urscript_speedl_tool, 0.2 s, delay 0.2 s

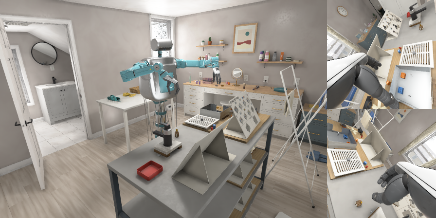R 60 322 1357, 0 100 0, 97 0 -24, 28, tips 15 25 124, 21 68 125, 4 68 125. L 495 323 1740, 0 100 0, -12 0 99, 96, tips 15 12 123, 21 -106 124, 4 -106 125. Base. Camera 665, -1 32 95, 100 4 0

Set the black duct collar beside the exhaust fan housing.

speedl(in_tool([0.000, 0.000, 0.000, 0.00, 0.00, 0.00]), a=5) # right
rq_move(181) # right
set_thumb([0.000, 0.000, 0.000]) # right
set_index([0.000, 0.000, 0.000]) # right
set_middle([0.000, 0.000, 0.000]) # right
speedl(in_tool([0.000, 0.000, 0.000, 0.00, 0.00, 0.00]), a=5) # left
rq_move(0) # left
set_thumb([0.000, 0.000, 0.000]) # left
set_index([0.000, 0.000, 0.000]) # left
set_middle([0.000, 0.000, 0.000]) # left
set_base([-0.003, 0.163, -0.02])
